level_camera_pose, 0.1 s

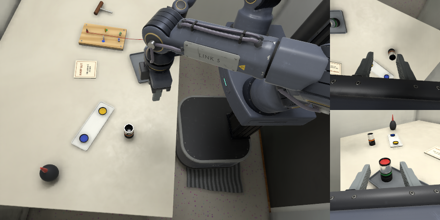R 48 701 596, -44 22 -87, -89 1 45, 60. L 42 558 341, 0 100 -1, 23 -1 -97, 46. Camera 787, 12 89 44, 99 -13 0
R512675399456522413411501545060 L510640335500600499523499403046

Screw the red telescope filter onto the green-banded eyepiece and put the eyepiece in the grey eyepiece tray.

R513666402456522413411501545060
